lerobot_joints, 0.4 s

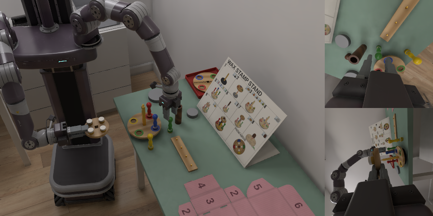R joints -17 86 9 66 -81 -87 109, 449 164 168, -13 99 0, -1 0 -100, 11. L joints 49 50 23 78 0 29 -10, 357 527 121, 0 1 -100, 63 -78 0, 40. Torso joints 877. Base. Camera 1444 370 1279, -70 8 -71, 11 99 0
{"right_j1.pos": -17.3, "right_j2.pos": 85.8, "right_j3.pos": 9.1, "right_j4.pos": 65.8, "right_j5.pos": -80.7, "right_j6.pos": -86.7, "right_j7.pos": 109.3, "right_grip.pos": 12, "left_j1.pos": 48.8, "left_j2.pos": 50.0, "left_j3.pos": 22.7, "left_j4.pos": 78.1, "left_j5.pos": -0.2, "left_j6.pos": 28.7, "left_j7.pos": -9.6, "left_grip.pos": 42, "t1.pos": 876.5, "forward.pos": 0.0, "left.pos": 0.0, "turn_left.pos": 0.0}

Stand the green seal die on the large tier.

{"right_j1.pos": -17.4, "right_j2.pos": 85.8, "right_j3.pos": 9.1, "right_j4.pos": 65.7, "right_j5.pos": -80.6, "right_j6.pos": -86.8, "right_j7.pos": 109.3, "right_grip.pos": 0, "left_j1.pos": 48.8, "left_j2.pos": 51.3, "left_j3.pos": 23.0, "left_j4.pos": 77.4, "left_j5.pos": -0.3, "left_j6.pos": 27.9, "left_j7.pos": -9.6, "left_grip.pos": 42, "t1.pos": 876.5, "forward.pos": 0.1, "left.pos": 0.0, "turn_left.pos": 0.0}
